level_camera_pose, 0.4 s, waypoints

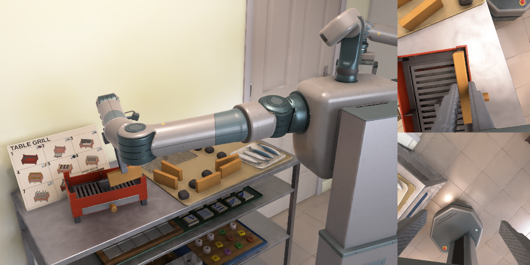R 661 503 1597, 0 100 0, 93 0 -36, 128. L -292 695 1267, 10 99 5, 43 0 -90, 17. Base. Camera 873, 0 40 92, 100 1 0
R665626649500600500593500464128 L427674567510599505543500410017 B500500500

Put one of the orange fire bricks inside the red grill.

L427680566510599505543500410000
